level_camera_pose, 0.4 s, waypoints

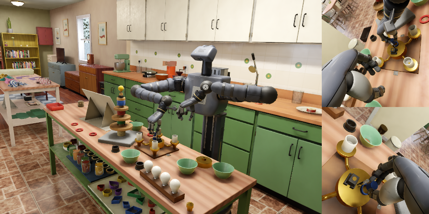R -20 556 1448, 0 100 0, -77 0 -64, 13, tips 15 34 124, 23 61 125, 6 62 125, -10 43 56, -22 42 51. L 161 416 1334, -1 100 0, 98 1 -19, 31, tips 15 -24 124, 24 -70 126, 7 -70 125, -10 -40 66, -21 -39 59. Base. Camera 663, 1 26 97, 100 -3 0
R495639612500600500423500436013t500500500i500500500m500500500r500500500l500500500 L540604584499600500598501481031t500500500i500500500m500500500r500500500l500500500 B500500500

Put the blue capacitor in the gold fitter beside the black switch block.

R496642612500600499423499436000t501511497i499495498m500494498l501499500 Ll500500499
